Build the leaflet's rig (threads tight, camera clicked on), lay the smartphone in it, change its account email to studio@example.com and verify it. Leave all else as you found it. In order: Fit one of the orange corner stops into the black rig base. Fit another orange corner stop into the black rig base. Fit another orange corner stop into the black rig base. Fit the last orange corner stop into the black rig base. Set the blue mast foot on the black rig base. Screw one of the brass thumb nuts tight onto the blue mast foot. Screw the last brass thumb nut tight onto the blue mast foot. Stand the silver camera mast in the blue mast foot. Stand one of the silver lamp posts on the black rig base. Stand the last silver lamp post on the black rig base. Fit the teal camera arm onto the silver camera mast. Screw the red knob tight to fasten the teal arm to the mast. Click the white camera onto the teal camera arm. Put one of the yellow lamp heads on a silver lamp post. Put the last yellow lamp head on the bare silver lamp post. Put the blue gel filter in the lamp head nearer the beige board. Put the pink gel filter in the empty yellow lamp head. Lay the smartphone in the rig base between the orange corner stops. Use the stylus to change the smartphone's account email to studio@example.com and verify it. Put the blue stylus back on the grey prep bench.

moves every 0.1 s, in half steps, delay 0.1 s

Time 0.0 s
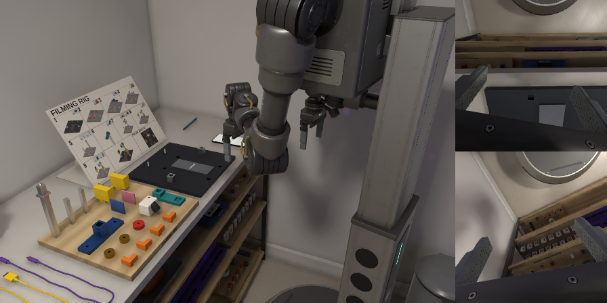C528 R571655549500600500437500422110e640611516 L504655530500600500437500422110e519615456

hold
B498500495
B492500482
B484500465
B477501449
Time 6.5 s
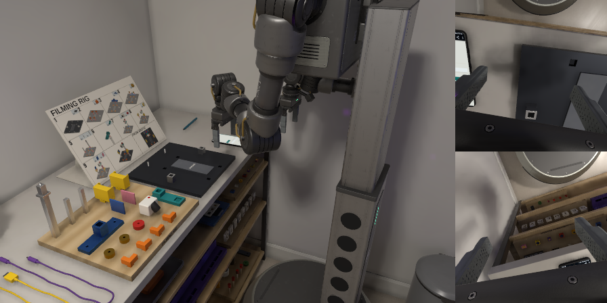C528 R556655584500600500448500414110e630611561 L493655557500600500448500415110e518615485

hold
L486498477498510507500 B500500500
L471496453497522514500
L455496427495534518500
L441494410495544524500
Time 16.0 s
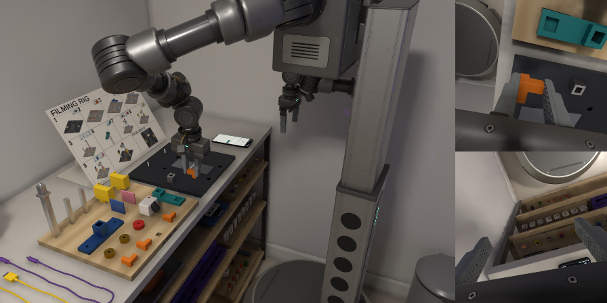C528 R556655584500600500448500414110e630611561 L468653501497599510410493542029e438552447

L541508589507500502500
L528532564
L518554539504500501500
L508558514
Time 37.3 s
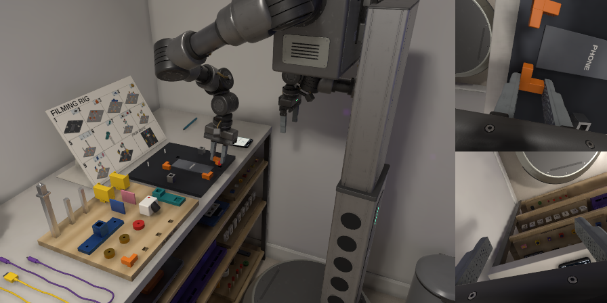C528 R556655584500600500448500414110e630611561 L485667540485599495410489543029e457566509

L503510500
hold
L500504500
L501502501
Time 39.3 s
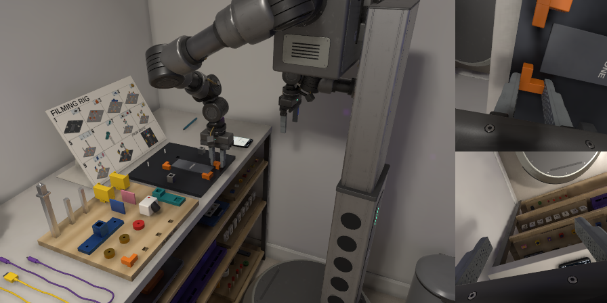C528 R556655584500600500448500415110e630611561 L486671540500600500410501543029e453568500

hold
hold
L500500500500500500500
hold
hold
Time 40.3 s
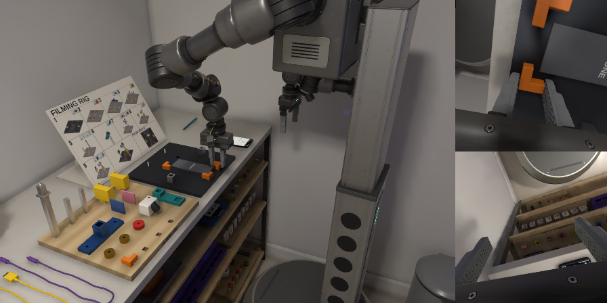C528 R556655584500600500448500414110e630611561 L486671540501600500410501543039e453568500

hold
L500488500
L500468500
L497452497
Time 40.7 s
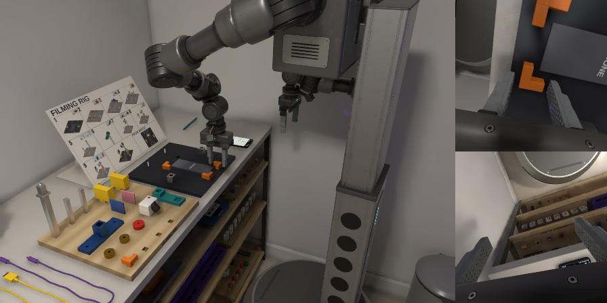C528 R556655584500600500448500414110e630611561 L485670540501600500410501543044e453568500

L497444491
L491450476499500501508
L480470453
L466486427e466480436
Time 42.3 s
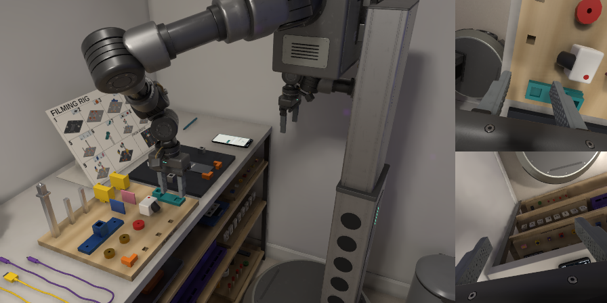C528 R556655584500600500448500414110e630611561 L453655469502600495410504543052e440546430

L451494394499500499500e533466421
L450494393e541478422
L450494390497500500500e545484423
L450494390
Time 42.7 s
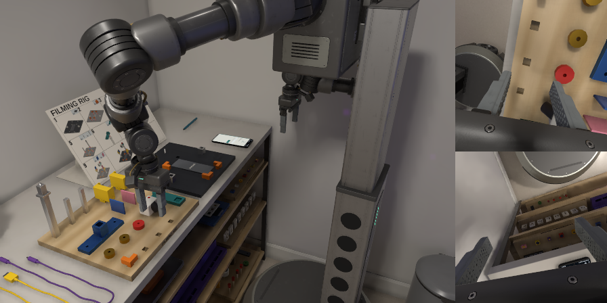C528 R556655584500600500448500414110e630611561 L442654447503600494410505543052e448540412

L451494394497500500500
L458502407
L467520429
L478534454
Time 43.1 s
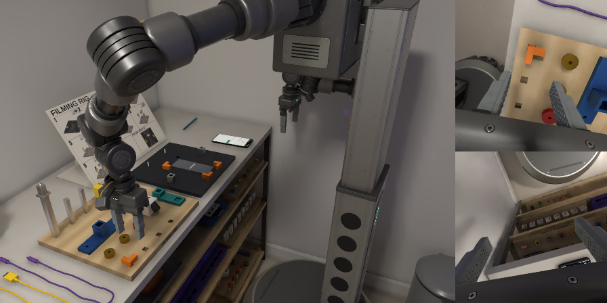C528 R556655584500600500448500414110e630611561 L433654425503600493410506543052e455537401

L489542477497500500500
L496534493
L500516500
hold
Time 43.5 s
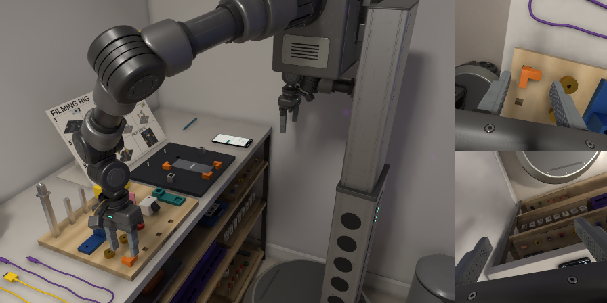C528 R556655584500600500448500414110e630611561 L430662421503600492410507543052e454541403

hold
L500500500
L500510500503500500500
L501528499504502499500
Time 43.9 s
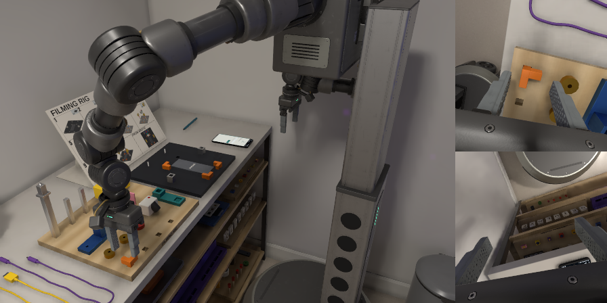C528 R556655584500600500448500414110e630611561 L431662421503600492410506543052e454541403

L503540497
L501542499501500499500
L500530500
L500514500
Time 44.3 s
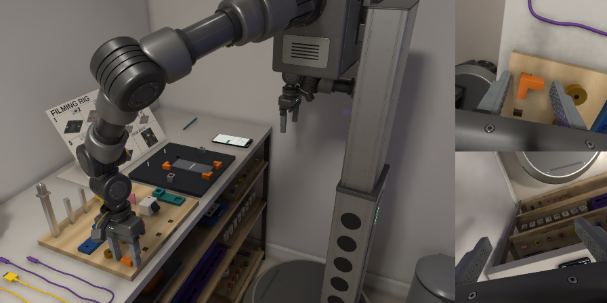C528 R556655584500600500448500414110e630611561 L431670420504600494410506543052e453546406

hold
L501500501500500500460
L500500500500500500460
L500500500500500500460
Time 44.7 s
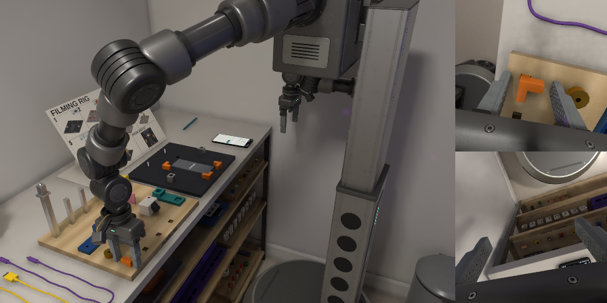C528 R556655584500600500448500414110e630611561 L431671420504600494410506543050e453547407

L500498500500500500460
L500498500500500500470e496494504
hold
L501500501
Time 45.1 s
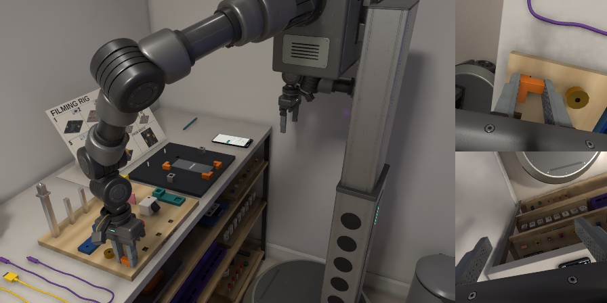C528 R556655584500600500448500414110e630611561 L431671420504600494410506543029e453547407

hold
hold
hold
L500478500
L500456500
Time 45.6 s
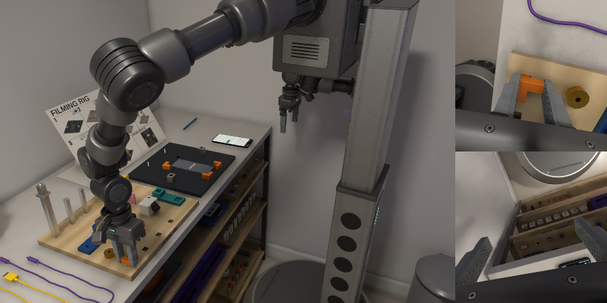C528 R556655584500600500448500414110e630611561 L431671420504600494410506543029e453546407

L500436503500502500500
L503428509500506500500
L504442527500518500500
L505466548503530500500
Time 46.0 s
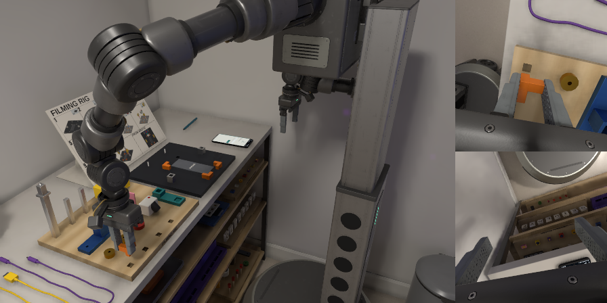C528 R556655584500600500448500414110e630611561 L431659421503600494411506545029e455539401

L507486577503548500500
L509498596504562499500
L513502612506572500500e461506554
L515502619506576500500
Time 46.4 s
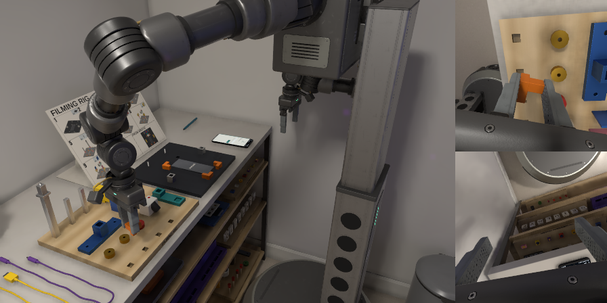C528 R556655584500600500448500414110e630611561 L433654436502600495430505572029e452538405

L515500622507578499500
L516502623506580497500
L516502621506578497500
L519502623504578496500e460506602
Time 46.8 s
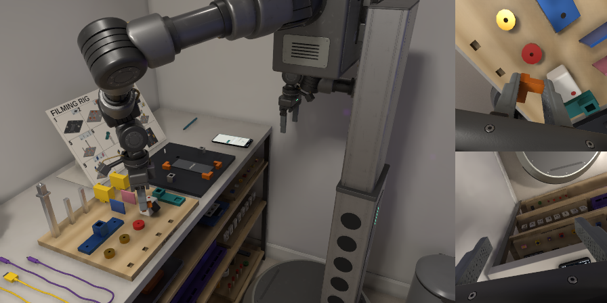C528 R556655584500600500448500414110e630611561 L436655461501600499481501598029e443540420

L517502619504578496500e464504612
L515500622504580496500e472508615
L516500621503578494500e484520607
L517502619503578494500e491520614
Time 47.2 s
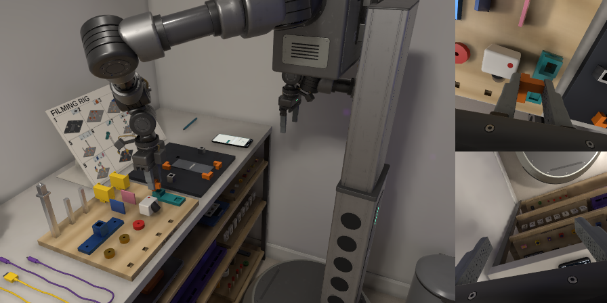C528 R556655584500600500448500414110e630611561 L439655488504600501539498592029e436542443

L519502618500578494500e496512626
L517500619500580494500e504502634
L516502621500580494500
L515502619499578496500
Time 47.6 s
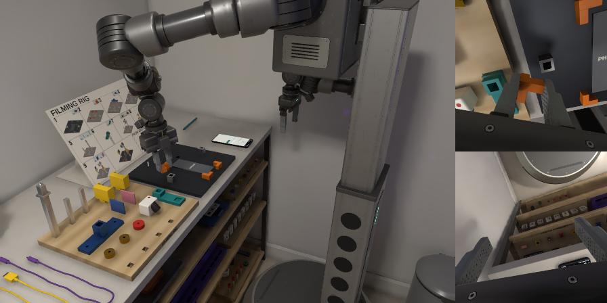C528 R556655584500600500448500414110e630611561 L443656513508600498583494555029e435545470

L517500619497580497500
L515500613497578497500
L513500609497574497500e560512623
L511504598497566497500e566524606
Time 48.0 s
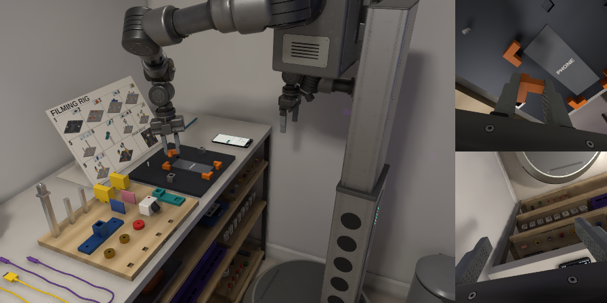C528 R556655584500600500448500414110e630611561 L447656538509599491600491499029e443545500

L510518577497552497500e568538585
L506534555499536499500e567550564
L504544527500520500500e553556538
L500544508e539550521
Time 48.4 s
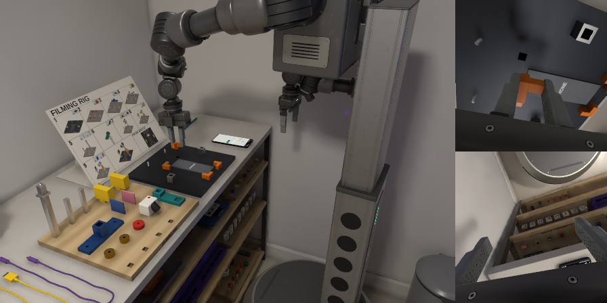C528 R556655585500600500448500414110e630611561 L449660556507599486592488462029e458552519

L497528500501502501500e520530509
Le507514502
hold
L500500500
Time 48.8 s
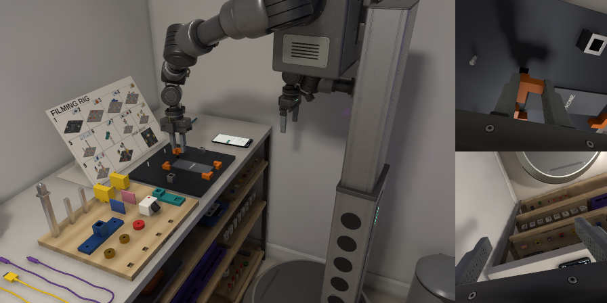C528 R556655584500600500448500414110e630611561 L449666557505599486590489458029e463559521

hold
L500504500
L500508497
L500512497501500499500
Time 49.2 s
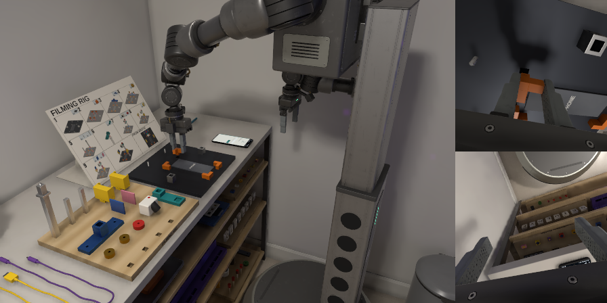C528 R556655584500600500448500414110e630611561 L449666557505599486590489458029e464560521

L499512499
L500510500
L500506500
L500504500
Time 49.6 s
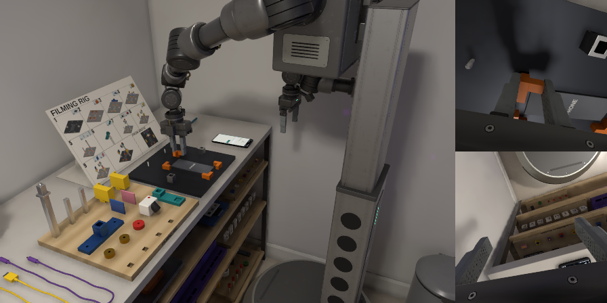C528 R556655584500600500448500414110e630611561 L449669557506599487590489458029e465562522

L499502504
L498502507
L497502508
L496500507
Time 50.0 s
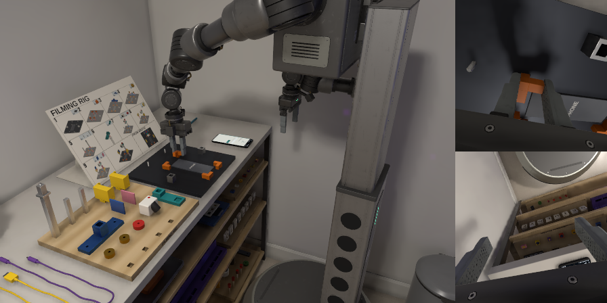C528 R556655584500600500448500414110e630611561 L449669557506599486590489458029e467563523

L496502507504500501500
L497504506507500504500
L497508503511500506500
L499510501514502503500
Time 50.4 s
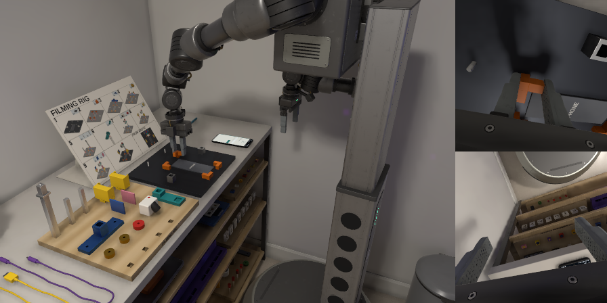C528 R557655584500600500448500414110e630611561 L449669557504599488590491458029e466563522

L497508500514500503500
L499506499513500504500
L499506499513500504500
L500506500508500503500
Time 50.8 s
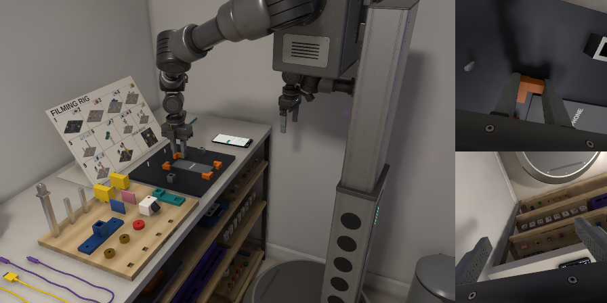C528 R556655584500600500448500415110e630611561 L449671557502600498590497457029e458562514

L500504500504500501500
L500504500503500500500
hold
hold
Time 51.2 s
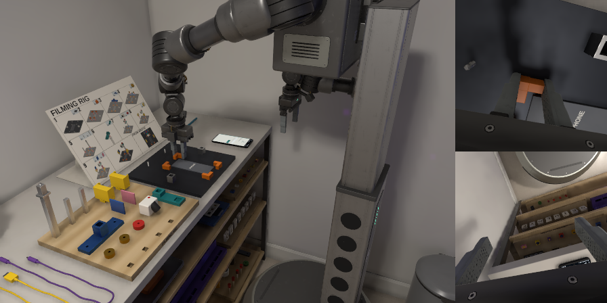C528 R556655584500600500448500415110e630611561 L449671557501600501590500457029e456562510

R500498500 L500500500
hold
hold
hold
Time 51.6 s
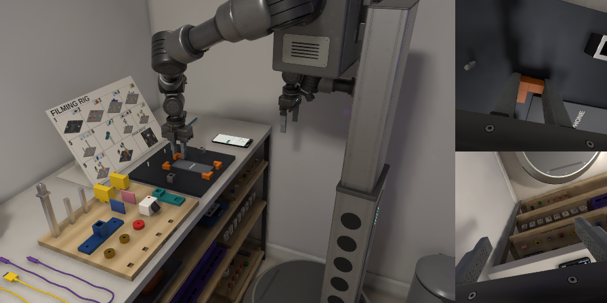C528 R556654584500600500448500414110e630611561 L449671557501600501590500457029e455562510

L500500500500500500515
hold
hold
hold
L499494499
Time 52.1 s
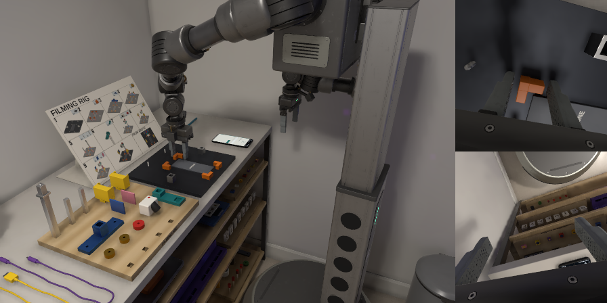C528 R556654584500600500448500414110e630611561 L449672557501600501590500457044e455562510

L499472496
L495452486
L484440463
L474434439
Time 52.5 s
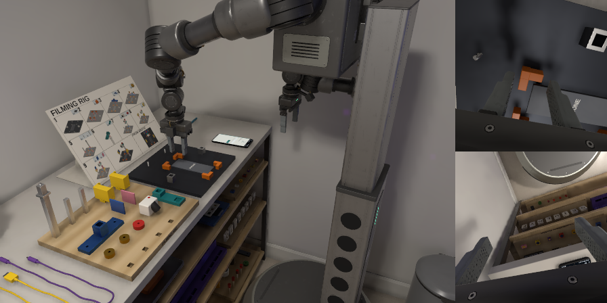C528 R557655584500600500448500414110e630611561 L448665555501600501590500457044e452557507

L468426423
L466424416
L466422419
L470430429
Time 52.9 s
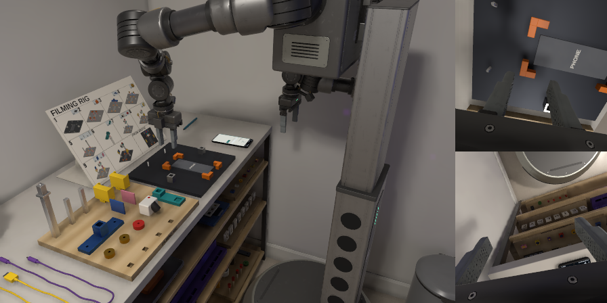C528 R556654584500600500448500414110e630611561 L441649538500600502590500457044e440545490

L478448446
L487466463
L493484484
hold
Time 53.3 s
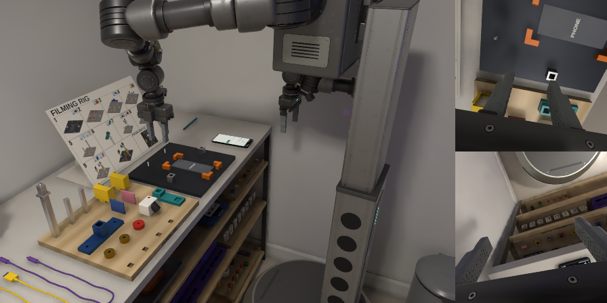C528 R556654584500600500448500414110e630611561 L437639528501600502590500457044e434536477

L500500500
hold
R500502500 L500502500
R500512500e500512500 L499512499e500510503
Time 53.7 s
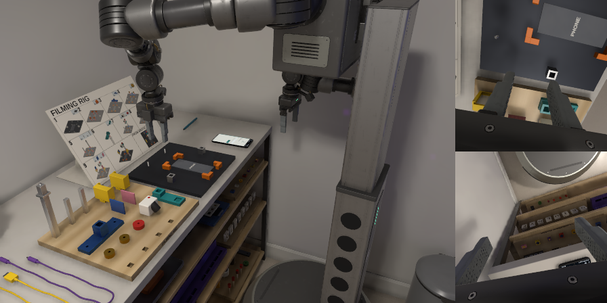C528 R556655584500600500448500414110e630611561 L437638528501600501590500457044e434535476

R500528500e500530500 L500528500e500526503
R500544500e500542500 L500544500e501542501
R500552500e500544500 L500552500e501550501
R500552500e500542500 L500552500e501550501
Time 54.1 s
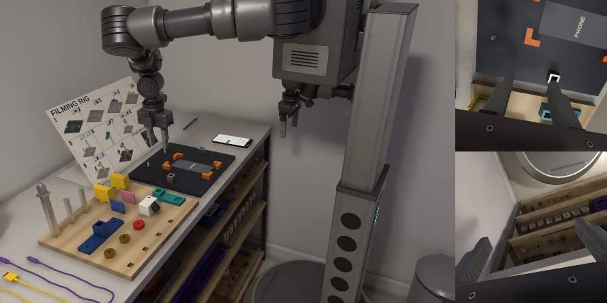C528 R556662584500600500448500414110e630616561 L436646528501600501590500457044e434540477

R500546500e500542500 L500548500e501546501
R500538500e500542500 L500540500e500540500
R500530500e499542501 L500530500e499534499
R500516500e497530500 Le499520499
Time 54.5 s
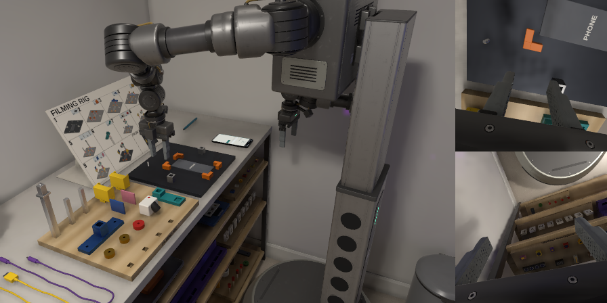C528 R556671584500600500448500414110e630625561 L436656528501600501590500457044e435550477

hold
hold
L501502499
hold
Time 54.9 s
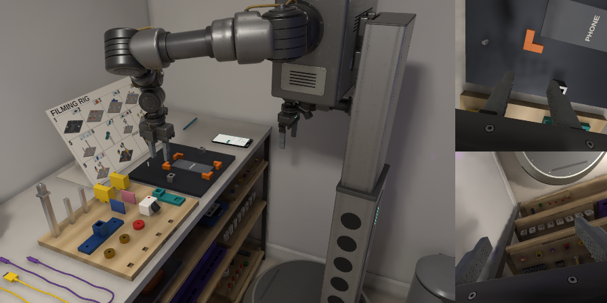C528 R556672584500600500448500414110e630629561 L436656528501600501590500457044e434553476

L500500497500500500506
L493498479
L483494453
L472492424
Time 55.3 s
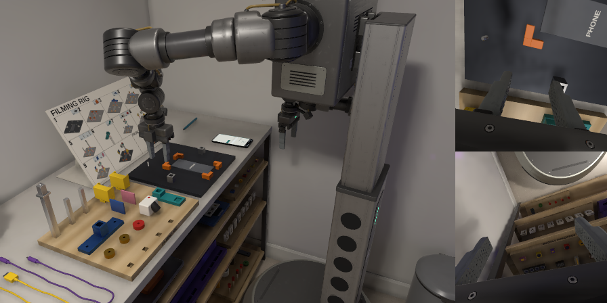C528 R556672585500600500448500414110e630629561 L435656525501600501590500457050e434552475

L467490405
L462488395499500501500
L461486393
L461486390
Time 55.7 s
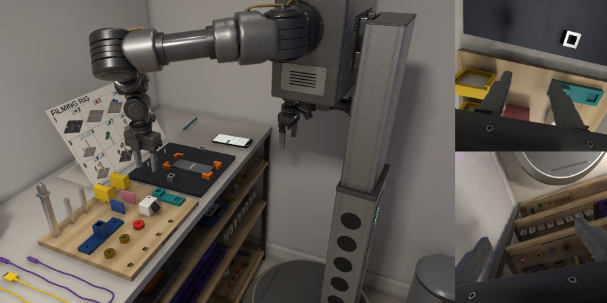C528 R556672584500600500448500414110e630629560 L428654505500600501590500457050e433549457

L463488392
L460488389
L461488390e523478417
L463486392
